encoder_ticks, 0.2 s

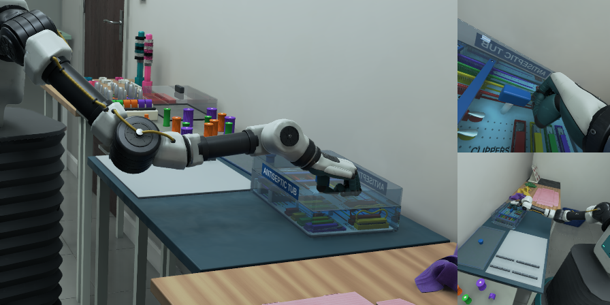R joints 28 48 66 26 -42 27, 560 -665 33, 30 -11 -95, 76 -57 31, 0, tips 21 44 81, 17 48 125, 6 44 74, -10 40 66, -22 39 60. Torso joints 275. Base. Camera -740 -1698 542, 65 72 -24, 75 -66 6
2368,2589,2797,2342,1564,2354,0,21,44,81,17,48,125,6,44,74,-10,40,66,-22,39,60,275,0,0,2048

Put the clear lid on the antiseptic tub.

2355,2609,2833,2351,1541,2373,0,21,44,80,16,48,125,6,44,75,-10,40,66,-22,38,60,275,0,0,2048
